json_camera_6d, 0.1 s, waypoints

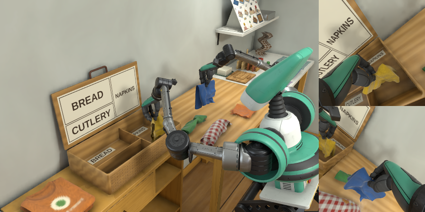R 242 -115 1612, -1 88 47, -81 -29 51, 0, tips 14 39 124, 19 54 126, 2 49 126, -12 47 122, -28 48 109. L -26 58 1531, 14 92 36, 77 13 -62, 0, tips 12 -39 124, 19 -53 125, 4 -55 127, -13 -47 121, -28 -49 109. Base. Camera 1712, 0 -89 -46
{"right": {"position": [0.242, -0.115, 1.612], "rotation": [-0.585, 0.377, -0.718, -0.811, -0.286, 0.510], "gripper": 0.000, "thumb": [0.014, 0.039, 0.124], "index": [0.019, 0.054, 0.126], "middle": [0.002, 0.049, 0.126], "ring": [-0.012, 0.047, 0.122], "little": [-0.028, 0.048, 0.109]}, "left": {"position": [-0.026, 0.058, 1.531], "rotation": [0.620, -0.366, 0.694, 0.773, 0.130, -0.621], "gripper": 0.000, "thumb": [0.012, -0.039, 0.124], "index": [0.019, -0.053, 0.125], "middle": [0.004, -0.055, 0.127], "ring": [-0.013, -0.047, 0.121], "little": [-0.028, -0.049, 0.109]}, "base": [0.000, 0.000, 0.000]}

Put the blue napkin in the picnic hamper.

{"right": {"position": [0.243, -0.116, 1.612], "rotation": [-0.578, 0.379, -0.723, -0.816, -0.283, 0.504], "gripper": 0.000, "thumb": [0.019, 0.069, 0.110], "index": [0.019, 0.036, 0.119], "middle": [0.004, 0.039, 0.121], "ring": [-0.012, 0.047, 0.122], "little": [-0.028, 0.048, 0.109]}, "left": {"position": [-0.031, 0.062, 1.538], "rotation": [0.620, -0.366, 0.694, 0.773, 0.130, -0.621], "gripper": 0.000, "thumb": [0.019, -0.068, 0.111], "index": [0.020, -0.038, 0.119], "middle": [0.005, -0.044, 0.121], "ring": [-0.013, -0.047, 0.121], "little": [-0.028, -0.049, 0.109]}, "base": [0.000, 0.000, 0.000]}
